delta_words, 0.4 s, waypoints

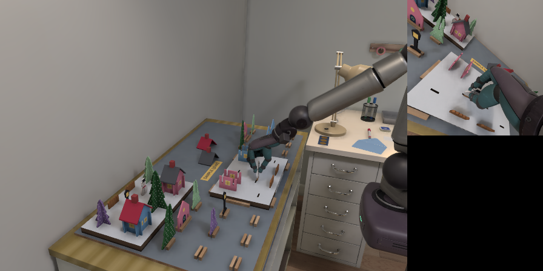R 182 551 997, -5 100 2, -92 -6 39, 0, tips 15 35 123, 23 49 125, 7 50 124, -10 42 56, -22 42 51. Base. Camera 631, 0 39 92, 100 0 0

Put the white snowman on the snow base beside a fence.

R right 1 down 4 away 1 tipaway 0t501514496i498492497m499494497r500499501l500500500 B500499500
